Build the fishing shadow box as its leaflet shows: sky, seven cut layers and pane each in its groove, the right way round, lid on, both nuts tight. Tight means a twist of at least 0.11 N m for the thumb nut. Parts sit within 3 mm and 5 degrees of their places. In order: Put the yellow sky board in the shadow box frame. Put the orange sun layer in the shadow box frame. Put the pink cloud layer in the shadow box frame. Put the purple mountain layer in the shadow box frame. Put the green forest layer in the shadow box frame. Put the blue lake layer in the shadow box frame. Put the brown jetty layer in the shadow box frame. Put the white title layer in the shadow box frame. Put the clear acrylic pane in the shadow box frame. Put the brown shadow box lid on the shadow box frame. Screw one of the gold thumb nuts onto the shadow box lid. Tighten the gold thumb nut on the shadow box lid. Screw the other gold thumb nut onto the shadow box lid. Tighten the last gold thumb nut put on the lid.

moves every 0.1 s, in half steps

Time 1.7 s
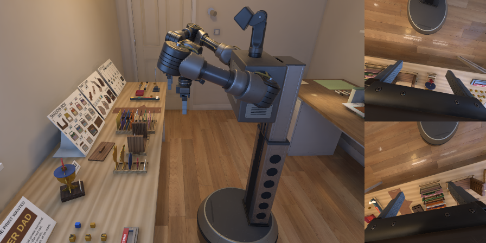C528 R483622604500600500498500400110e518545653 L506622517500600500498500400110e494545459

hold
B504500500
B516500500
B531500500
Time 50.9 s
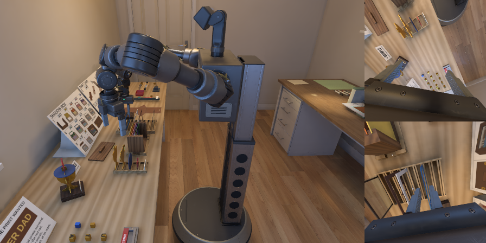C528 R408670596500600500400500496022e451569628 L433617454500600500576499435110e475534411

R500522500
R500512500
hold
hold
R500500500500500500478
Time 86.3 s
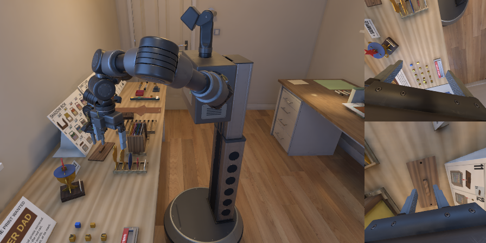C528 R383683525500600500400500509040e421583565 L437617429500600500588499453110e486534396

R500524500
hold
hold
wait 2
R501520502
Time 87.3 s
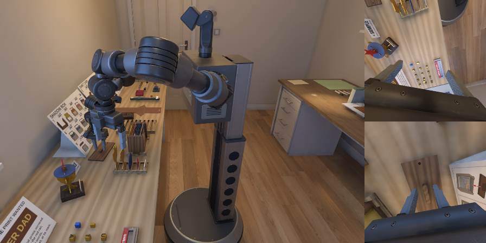C528 R383694526500600500400500509040e423593563 L437617429500600500588499453110e486534396

R501522502
R502510499
R500504500
hold
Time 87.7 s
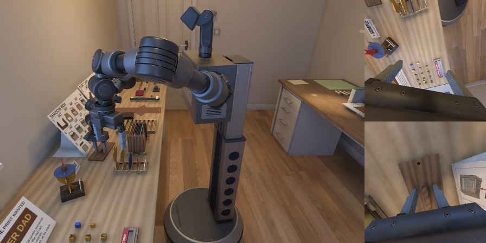C528 R383697526500600500400500509040e423595562 L437617429500600500588499453110e486534396

R500500500500500500460
hold
hold
hold
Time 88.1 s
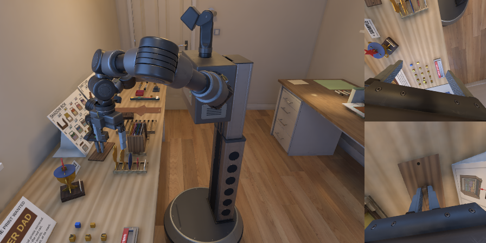C528 R383697526500600500400500509014e423595562 L437617429500600500588499453110e486534396

hold
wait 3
R500478500
R500456500
R500430500
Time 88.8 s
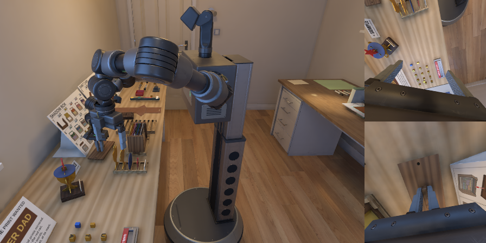C528 R383693526500600500400500509014e422592564 L437618429500600500588499453110e486534396

R501418502
R500406500
R501400502
R501396502
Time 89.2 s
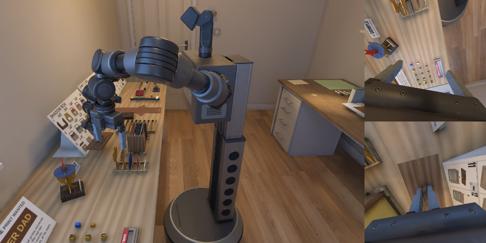C528 R383678526500600500400500509014e420579568 L437617429500600500588499453110e486534396

R500398500
R502406499
R502416499
R501428502
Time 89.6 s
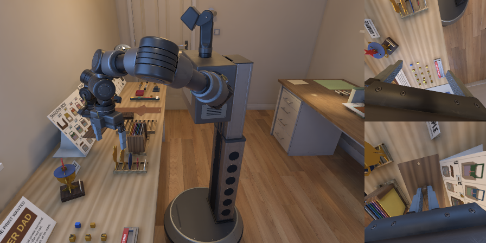C528 R383657526500600500400500509014e420566571 L437617429500600500588499453110e486534396

R500442500
R500466500
R500486500
hold
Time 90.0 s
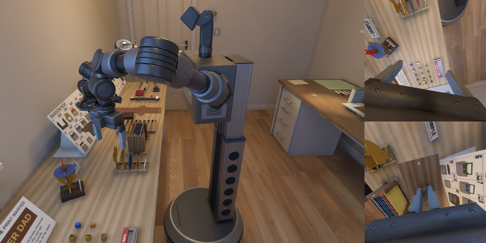C528 R383649526500600500400500509014e421561571 L437617429500600500588499453110e486534396

hold
B496500503
B485500512
B469499524
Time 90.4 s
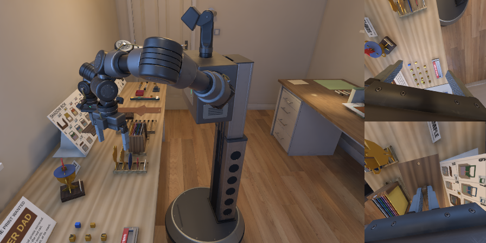C528 R384650524501600500400501508014e423561570 L439618428501600499589499454110e491534396

R510492497 B456499534
L520494499 B447498540
B443498544
R509494504 B445498543
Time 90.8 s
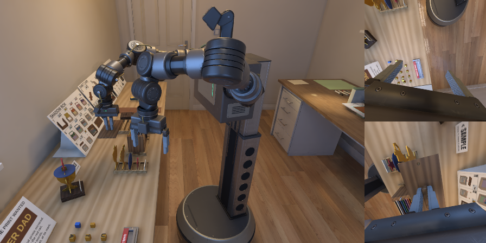C528 R412648509500600500400500494014e439561561 L480617421500600500594500466110e528534395

B454499535
B468499525
B485500512
R490504501 L489504499
